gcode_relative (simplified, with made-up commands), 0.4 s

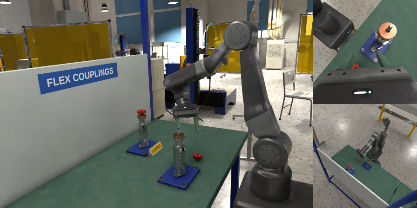R 403 -19 180, -36 40 -84, 74 67 1, 70. Base. Camera 11 912 580, 50 -83 -26, -86 -50 -5

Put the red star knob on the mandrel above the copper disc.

G91 G1 X-0.3 Y-32.8 Z-45.2 A-9.3 B-8.8 C31.5 S69.9
